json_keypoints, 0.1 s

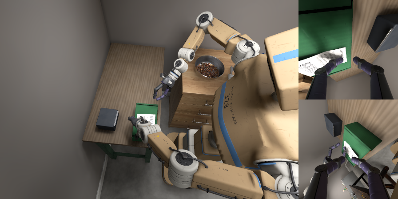R 401 -184 1015, 52 63 -58, -65 -15 -75, 15, tips 0 -16 146, 0 15 146. L 510 -62 951, 26 -54 -80, 95 2 30, 24, tips 0 21 146, 0 -20 147. Base. Camera 430 305 1856, 2 -49 -87, -100 -9 3
{"right": {"points": [339.4, -260.0, 1084.3, 412.7, -181.4, 1028.1, 390.2, -186.6, 1002.2], "thumb": [0.0, -15.8, 146.4], "index": [0.0, 15.5, 146.4]}, "left": {"points": [479.0, 2.7, 1047.7, 531.6, -61.2, 957.9, 489.3, -62.1, 944.8], "thumb": [0.0, 20.6, 146.4], "index": [0.0, -20.3, 146.8]}, "base": [0.0, 0.0, 0.000]}

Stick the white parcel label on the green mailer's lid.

{"right": {"points": [341.0, -260.4, 1083.6, 414.3, -181.8, 1027.5, 391.7, -187.0, 1001.5], "thumb": [0.0, -15.7, 146.4], "index": [0.0, 15.6, 146.3]}, "left": {"points": [462.4, 2.8, 1040.2, 522.7, -60.0, 952.6, 467.4, -61.0, 934.6], "thumb": [0.0, 20.5, 146.4], "index": [0.0, -33.9, 151.0]}, "base": [-0.2, 0.0, 0.000]}
